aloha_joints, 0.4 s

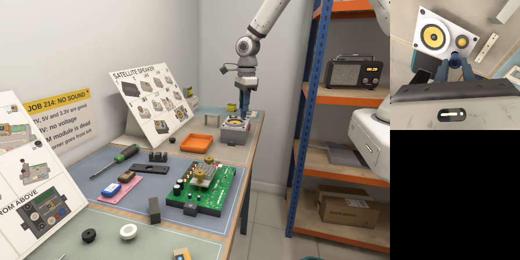R joints 17 32 114 0 33 -48, 519 -143 117, 0 0 -100, 51 -86 0, 27. Torso joints 592. Base. Camera 397 748 357, 32 -88 -35, -94 -34 -1
[0.303, 0.565, 1.997, 0.008, 0.578, -0.842, 0.24, 0.592, 0.000, 0.000, 0.000]

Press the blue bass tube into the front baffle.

[0.303, 0.578, 1.997, 0.008, 0.565, -0.842, 0.13, 0.592, 0.000, 0.000, 0.000]
